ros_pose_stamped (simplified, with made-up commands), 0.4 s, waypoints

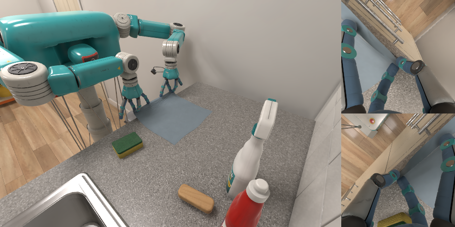R 369 61 39, 0 0 -100, 100 -1 0, 0, tips 0 -6 125, 75 0 122, 0 7 124, -76 0 122. L 372 300 39, 0 -1 -100, -100 1 0, 0, tips 0 5 125, 76 0 122, 0 -7 124, -85 0 117. Camera 882 -263 454, -54 59 -60, 74 67 -2
right_pose: {position: {x: 0.3688, y: 0.0606, z: 0.0390}, orientation: {x: 0.709, y: 0.705, z: 0.000, w: 0.001}}
right_gripper: {position: 0.0000}
right_thumb: {thumb_x: 0.0000, thumb_y: -0.0059, thumb_z: 0.1249}
right_index: {index_x: 0.0752, index_y: 0.0000, index_z: 0.1218}
right_middle: {middle_x: 0.0000, middle_y: 0.0070, middle_z: 0.1242}
right_ring: {ring_x: -0.0756, ring_y: 0.0000, ring_z: 0.1221}
left_pose: {position: {x: 0.3721, y: 0.3005, z: 0.0386}, orientation: {x: 0.703, y: -0.712, z: 0.005, w: 0.003}}
left_gripper: {position: 0.0000}
left_thumb: {thumb_x: 0.0000, thumb_y: 0.0049, thumb_z: 0.1246}
left_index: {index_x: 0.0763, index_y: 0.0000, index_z: 0.1218}
left_middle: {middle_x: 0.0000, middle_y: -0.0075, middle_z: 0.1239}
left_ring: {ring_x: -0.0852, ring_y: 0.0000, ring_z: 0.1174}

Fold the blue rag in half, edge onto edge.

right_pose: {position: {x: 0.4023, y: 0.0601, z: 0.0786}, orientation: {x: 0.706, y: 0.708, z: 0.001, w: -0.003}}
right_thumb: {thumb_x: 0.0000, thumb_y: 0.0105, thumb_z: 0.1149}
right_index: {index_x: 0.0756, index_y: 0.0000, index_z: 0.1221}
right_middle: {middle_x: 0.0000, middle_y: -0.0140, middle_z: 0.1111}
right_ring: {ring_x: -0.0755, ring_y: 0.0000, ring_z: 0.1222}
left_pose: {position: {x: 0.4058, y: 0.3001, z: 0.0781}, orientation: {x: 0.702, y: -0.712, z: 0.002, w: 0.005}}
left_thumb: {thumb_x: 0.0000, thumb_y: -0.0099, thumb_z: 0.1157}
left_index: {index_x: 0.0758, index_y: 0.0000, index_z: 0.1222}
left_middle: {middle_x: 0.0000, middle_y: 0.0120, middle_z: 0.1120}
left_ring: {ring_x: -0.0850, ring_y: 0.0000, ring_z: 0.1179}
